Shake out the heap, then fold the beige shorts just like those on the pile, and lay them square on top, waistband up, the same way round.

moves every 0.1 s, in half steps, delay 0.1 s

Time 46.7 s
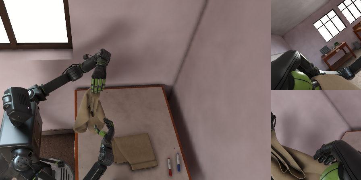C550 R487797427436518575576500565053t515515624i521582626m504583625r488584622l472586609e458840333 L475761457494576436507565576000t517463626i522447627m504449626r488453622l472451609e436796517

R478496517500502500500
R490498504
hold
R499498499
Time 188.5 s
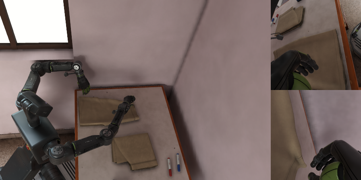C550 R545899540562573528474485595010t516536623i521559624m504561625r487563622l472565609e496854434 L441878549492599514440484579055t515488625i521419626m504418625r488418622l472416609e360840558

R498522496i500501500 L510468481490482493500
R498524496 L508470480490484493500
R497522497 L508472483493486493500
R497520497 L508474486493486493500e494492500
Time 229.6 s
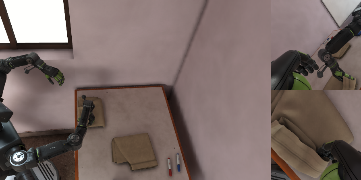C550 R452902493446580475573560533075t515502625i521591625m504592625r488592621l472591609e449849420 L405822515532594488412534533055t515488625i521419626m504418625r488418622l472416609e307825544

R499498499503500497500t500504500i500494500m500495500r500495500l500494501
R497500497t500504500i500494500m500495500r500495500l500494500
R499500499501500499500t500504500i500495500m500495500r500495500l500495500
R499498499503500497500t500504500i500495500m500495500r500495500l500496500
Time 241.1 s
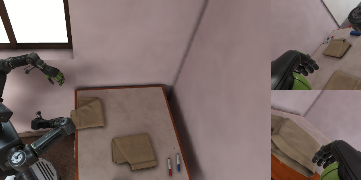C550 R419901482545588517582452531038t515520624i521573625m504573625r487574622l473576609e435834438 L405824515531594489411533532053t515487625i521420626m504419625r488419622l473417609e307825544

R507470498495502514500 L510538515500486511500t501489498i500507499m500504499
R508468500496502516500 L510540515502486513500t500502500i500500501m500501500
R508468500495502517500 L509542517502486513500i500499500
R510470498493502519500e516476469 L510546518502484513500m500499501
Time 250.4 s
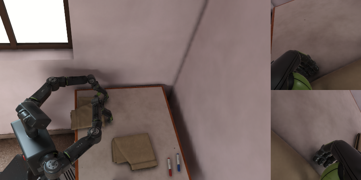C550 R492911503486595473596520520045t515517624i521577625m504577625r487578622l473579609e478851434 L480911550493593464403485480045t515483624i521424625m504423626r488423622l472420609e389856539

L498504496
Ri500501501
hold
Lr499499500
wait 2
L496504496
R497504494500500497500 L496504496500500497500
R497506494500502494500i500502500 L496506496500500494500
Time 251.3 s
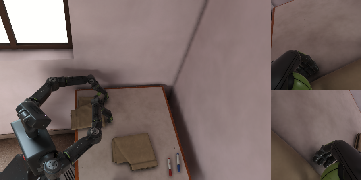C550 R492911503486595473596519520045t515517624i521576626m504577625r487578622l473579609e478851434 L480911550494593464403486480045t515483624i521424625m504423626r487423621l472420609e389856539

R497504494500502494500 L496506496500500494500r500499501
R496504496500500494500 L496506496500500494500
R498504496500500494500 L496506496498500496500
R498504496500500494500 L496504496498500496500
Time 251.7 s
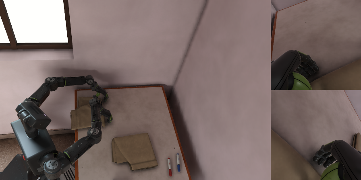C550 R492911503491596474597514520045t515517624i521577625m504577625r487578622l473579609e478851434 L480912550499594465402491480045t515483624i521424625m504423626r488423621l472420609e386857540

Lr499498501
hold
R498504496i500503500 L498506496
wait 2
Lt499501501
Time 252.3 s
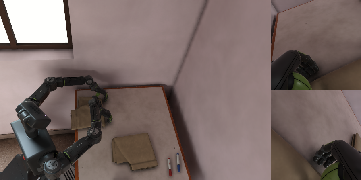C550 R492911503494596474597512520045t515517624i521577625m504577625r487578622l473579609e478851434 L480912550501594465402493480045t515483625i521424625m504423626r487423621l472420609e385858540

Rt500499500
hold
Rt500505500i500496501m500495500r500495500l500494500 Lt500494500i500505500m500505500r500504500l500505500
R497502494 L496504496r500505500
R494502494i500495500m500495500r500495500l500494500 L493504496t500494499m500506500
R493502496t500504500i500493500m500495500r500495500l500495500 L491504495t500494499i500504500m500506500r500505500l500505500
R493502496t500504500i500493500m500495500r500495500l500495500 L491502495i500504500m500506499r500505500l500505500
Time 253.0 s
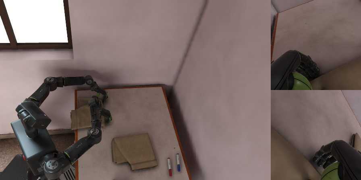C550 R492911503494596474597512520038t515520624i521574626m504572625r487573622l472573609e478851434 L480912550501594465402493480036t515479625i521428625m504428626r488426621l472425609e384858540

R493500496t500504500i500494500m500495500r500495500l500495500 L491502495t500496500i500504500m500506500l500505500
R493500496t500505500i500493500m500495500r500495500l500495500 L493502496t500496500i500504500m500505500r500504500l500505500
R493500496t500505500i500493500m500495500r500495500l500495500 L493502496t500496500i500504500m500505500r500504500l500505500
R493500496t500505500i500494500m500495500r500495500l500495500 L493502496t499496500i500504500m500505500r500504500l500505500
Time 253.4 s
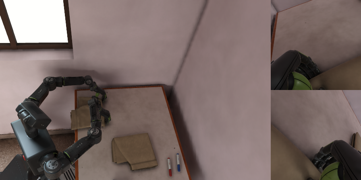C550 R490911502493596474597512520026t515525624i521566626m504566625r487567622l472567609e478851434 L478912550500594465402493480026t516475624i521433625m504435625r488431621l472431609e383858540

R494500494t500505500i500493500m500495500r500495500l500495500 L493502496t499495500i500505500m500505500r500504500l500505500
R494500494t500505500i500493499m500495500r500495500l500495500 L493500496t499495500i500505500m500505500r500504500l500506500
R493500496t500506500i500492499m500495500r500495500l500495500 L493502496t500494500i500505500m500506500r500504500l500506500
R493502496t500507500i500492499m500495500r500495500l500495500 L494502494t500494500i500505500m500507499r500504500l500506500
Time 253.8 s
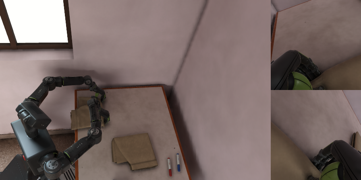C550 R489911502493596474597512520016t515529625i521560626m504560625r487560622l472561609e478851434 L477912550500593464402493480018t515472625i521438626m504439626r488436621l472437609e382858541

R493502496t500503499m500494499r500495500l500495500 L493502496t500492500i500506500m500508499r500504500l500506500
R493502496i500498499m500494500r500495500l500495500 L491502497t499497499i500507500m500502499r500504500l501506500
R493502496m500494500r500494500l500495500 L491504497i500507500r500504500l501506500
R491502497m500494499r500494500l500495500 L491504495i500509499r500504500l500506500
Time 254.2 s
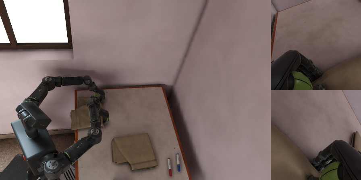C550 R488911502493596474597512519014t514528625i521556627m504556626r487555622l472554609e478851434 L476912549500593464402493480013t516470626i521442627m504442627r488441621l472445609e380857541

R493500496m500493499r500494500 L491502495t499493498i500506498m500503498r500507500l500503500
R491500495t501512497i500493498m500496498r500497499 L493502496t501479494i499512495m500507497r500508500
R493502496t503528491i499486495m501493496 L493502496t503465486i498518491m501511495
R494502497t505540483i498479491m501489493r500499499 L493502496t504458480i498521489m501512495
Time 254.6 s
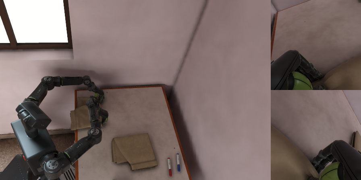C550 R487911502493596474597512520012t514527625i521557626m504553627r487548622l472550609e478851434 L475912549500593464402493480008t517469625i521448626m504444625r488447622l472450610e379857541

Rt506539481i498479490m501488493 L494504497r500503500
Rt506538481
R497502497t505538481m501487494 Lt503464481i499525488m500511495r500503499l500501500
Rt505538481i497479490 Lr500503499
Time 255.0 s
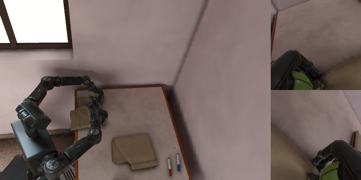C550 R487911502493596474597512520005t515533624i522553625m504553626r487548622l472549609e478852434 L475912549500593464402493480001t518462624i521445626m504446625r487450622l472450610e378857541

Rt506539481m500486494 Li498525488
Li499526488m502512495
Ri498478490
R498502496t507539480m503486493 Lt503464481
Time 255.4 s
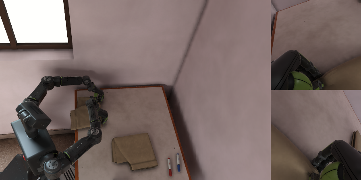C550 R487911502493596474597512520003t513534624i522553625m502551626r487548621l472549609e478852434 L475912549500593464402493480001t518461624i520445627m503446625r487451622l472451610e379857541

Rt507540480i498477489 Lt503463480i498527488m501512494
Rm503486493
Ri499477489
Lt503462480m502512494
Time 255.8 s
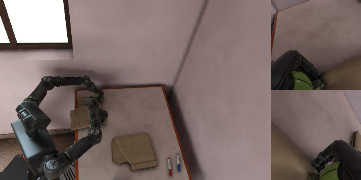C550 R487911502493596474597512520003t513534624i521553626m504551626r487548621l472549609e478852434 L475912549500593464402493480001t518462624i521445627m503447626r487451622l472451610e379857541

R498498496500500503500 L496498499500500503500i497527487
R498488496 L496490499500500508500
R497480494499500504500 L499482499500500508500m502513494
R497474494499500504500 L499476499500500508500
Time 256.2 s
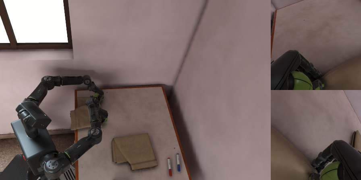C550 R486910501492596474597514520003t513534624i521552626m505551627r487548621l472549609e479851433 L474911549497593464403489480001t518462624i521445627m503447626r487452622l472451610e379857541

R497470494i498477489 L496472499499500507500t502462479
R497468494m501485493 L497468497
R497468494m501485492 L497466497
R497466494t507541479 L496464499
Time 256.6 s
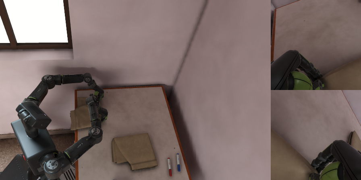C550 R486904501490596473597515519003t513534624i521552626m503550626r487548621l472549609e479848433 L474905549493593463403485480001t519462624i521446627m506447626r487452622l472451610e381854541

R497464497t507542479i497476489 L496464499
R498464496501500499500 L494464497
R496466496i497476488 L494464497
R497468494t507544478i497477488 L497466497
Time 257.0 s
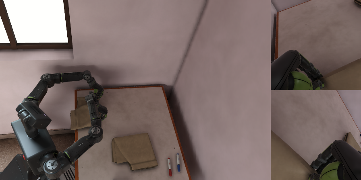C550 R485897501491596474597515520002t513533625i522551626m502550626r487548621l472549609e480845433 L473898549494593464403485480001t519462624i521446627m506447626r487452622l472451610e379851542

R496470496 L497466497
R497472497t507543478i497476488 L497466497
R497472497 L494470497
R496472496 L496472496
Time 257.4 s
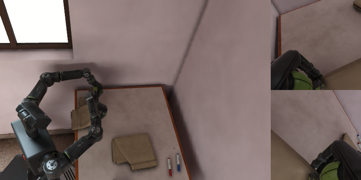C550 R484891501491596474597515520002t513534625i521552626m502550626r487548621l472549609e480842433 L472891549493593464403485480001t519462624i521446627m506447626r487452622l472451610e379849542

R496480496 L497476497
hold
R500496497
hold
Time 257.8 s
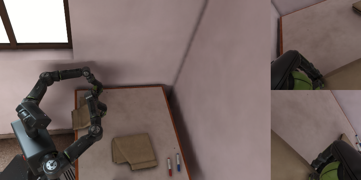C550 R483888501491596474597515520002t513534625i521552626m502550626r487548621l472549609e480840433 L471888549493593464403485480001t519462624i521446627m506447626r487452622l472451610e378847542

hold
hold
R498480496500500497500 L498478496501502499500
R497462494500500494500e493474504 L496460496503502497500
R496454496501500493500e493458499 L494452497501500496500e493478504
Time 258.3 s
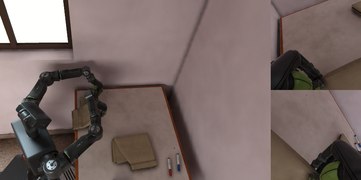C550 R483885501492596473597514519002t513534625i521552626m502550626r487548621l472549609e480839433 L471886548494593464403486481001t519462624i521446627m506447626r487452622l472451610e378847542

R494456497e489458503 L494454497501500496500
R494456497501500496500e489464503 L496454496501500496500
R496456496501500496500 L496456496501500496500
R496456496501500496500 L497454497501500496500
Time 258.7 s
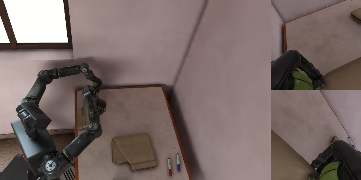C550 R482876501496597474598509519002t513534625i521552626m502550626r487548621l472549609e478830433 L470876548497594465402490481001t519462624i521446627m506447626r487452622l472451610e376843543

R496456496501500496500 L496456496500500497500
R496456496500500494500e486468500 L496454496501500496500
R496456496500500494500e483460500 L496454496501500496500
R496456496501500496500e484466499 L494454497501500496500
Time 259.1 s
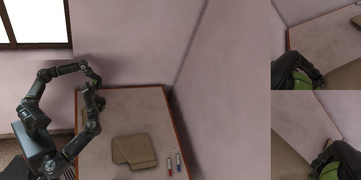C550 R482867501500597475598505519002t513534625i521552626m502550626r487548621l472549609e476824433 L470867548500594466402493481001t519462624i521445627m506447626r487452622l472451610e375840543

R496456496501500496500 L494456497501500496500
R496456496501500496500 L496456496
R496454496501500496500 L497452497501500496500
R496456496501500496500 L496454496501500496500
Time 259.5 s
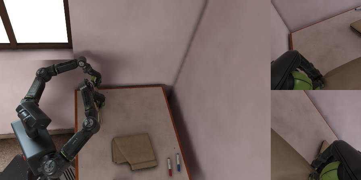C550 R481857500503597476598502519002t513534625i521552626m502550626r487548621l472549609e474818432 L469858548503594466402496480001t519462624i521445627m506447626r487452622l472451610e375837543

R497458494500498494500 L494458494500500497500
R511472486499494499500 L501472484499496501500
R528486477497490503500 L509484473497490503500
R538494472499486504500 L515492464497488506500e506486497
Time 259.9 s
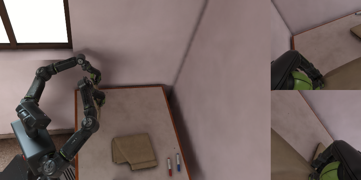C550 R482850499505597475597501522002t513534625i521552626m502550626r487548621l472549609e473814431 L469851546504594466402497478001t518462624i521445627m506447626r487452622l472451610e375834542

R535494472497486503500 L515492464496488507500
R532492472496486504500 L512490464496488507500
R533490474496484504500e525492471 L509492464494486506500
R535490472496484504500e522484466 L511492463494486506500
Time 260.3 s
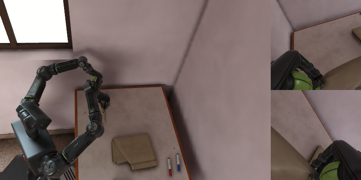C550 R490849493505596473594505533002t514534625i521552626m502550626r487548621l472549609e480814424 L472850539503593463405491469001t518462624i521446627m506447626r487452622l472451610e377831542

R538490469496484504500e519482466 L513490460494486506500
R540492469494484506500e521490467 L516490457496484507500
R542490471494484506500e521498470 L517490456495484509500
R543490469493482504500e522502468 L517490453493484507500
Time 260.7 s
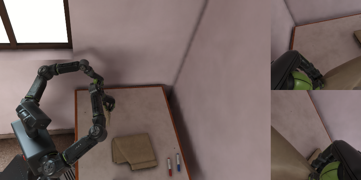C550 R499848488505595470589510544002t514534625i521552626m502550626r487548621l472549609e485811416 L475848530503591460410485458001t518462624i521446627m506447626r487452622l472451610e380829541

R545490468493480504500e522504468 L516492452492482506500
R545490468494480503500e521504467 L516490449492482506500
R546490466494480503500 L517490447493482507500
R547488465493478504500 L521488443492480509500
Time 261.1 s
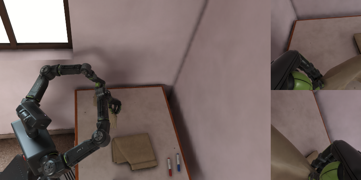C550 R509846481507594466581515556002t514534625i521552626m502550626r487548621l472549609e490811409 L480847520505589455418478448001t518462624i521446627m506447626r487452622l472451610e384826539

R549488466490478504500 L523488442490478507500
R550490468492476503500 L521490440489478506500
R550490468492476503500 L523490439489478506500
R550492465492476503500 L523492436489478506500
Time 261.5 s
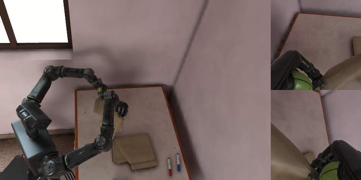C550 R520844474510592461570521569002t515534625i521552626m502550626r487548621l472549609e494812403 L485845507508585449429469437001t518462624i521446627m506447626r487452622l472451610e391822536

R552494464490474502500 L524494434489478506500e538478475
R550496465490474502500 L525496433489478506500m499513493
R549496466490474502500 L527496432487476505500
R549498466490474502500 L528500433487476505500
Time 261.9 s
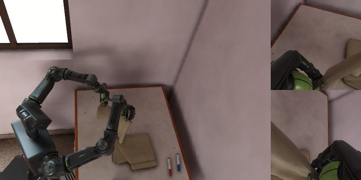C550 R532843466516589457555528579002t515534625i521553626m502550626r487548621l472549609e496814397 L491844493514581444442461429001t518462624i521446627m506447627r487452622l472451610e400818531

R547498468489474500500 L527498434487476505500
R546498469490474499500 L527498434487476505500
R543498469490474499500 L528498433486476503500
R542498468490474499500 L528498433487476502500e540486461
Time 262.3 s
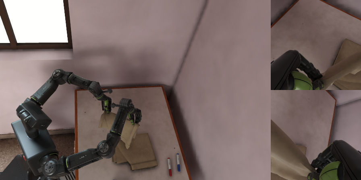C550 R543843460525585454538535586002t516535625i521553626m502550626r487548621l472549609e498816395 L498844478522576439457452424001t517462624i521446627m506447627r487452622l472451610e409816524

R540498469490476499500 L528498433487476502500e537486458
R539498471490476499500 L527498434489478500500e537492458
R536498474491476497500 L526500439489478500500e537496458
R535496475490476496500 L526498441489478500500e534492455
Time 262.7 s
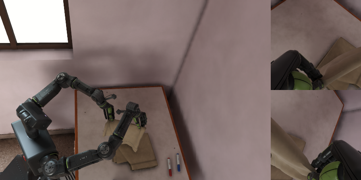C550 R553844453534582453522541588002t516535625i521553626m502550626r487548621l472549609e499817393 L506844463533571438471445422001t517462624i521446627m506447627r487452622l472451610e418813515

R532498475490478496500 L527498443489478500500
R529498475491478497500 L526498444489480500500
R528498477491478497500 L524498446490482499500
R526498478493480496500 L523498447490482499500
